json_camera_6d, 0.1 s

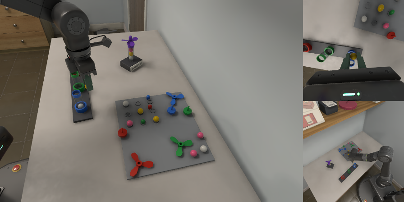R -221 -57 657, -5 69 72, 55 62 -56, 21. Base. Camera 573, 5 -69 -72
{"arm": {"position": [-0.221, -0.057, 0.657], "rotation": [0.833, -0.374, 0.408, 0.552, 0.622, -0.556], "gripper": 0.021}, "base": [0.000, 0.000, 0.000]}

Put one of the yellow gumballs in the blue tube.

{"arm": {"position": [-0.256, -0.050, 0.649], "rotation": [0.832, -0.372, 0.411, 0.552, 0.623, -0.555], "gripper": 0.017}, "base": [0.000, 0.000, 0.000]}
